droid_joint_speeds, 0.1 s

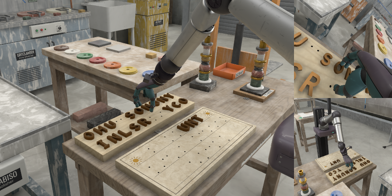R joints -7 65 -16 75 79 15 -74, 718 -3 68, 0 0 -100, 100 9 0, 55, tips 15 12 124, 24 81 125, 6 82 125, -10 40 66, -21 39 60. Torso joints 767. Base. Camera -52 713 601, 66 -62 -43, -68 -73 1

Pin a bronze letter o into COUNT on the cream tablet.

[-0.09, 0.21, -0.20, -0.33, -0.18, 0.13, 0.41, 0.43, 0.000, 0.000, 0.000, 0.000, 0.000, 0.000, 0.000, 0.000, 0.000, 0.000, 0.000, 0.000, 0.000, 0.000, 0.000, -0.003, 0.000, 0.000, 0.00]
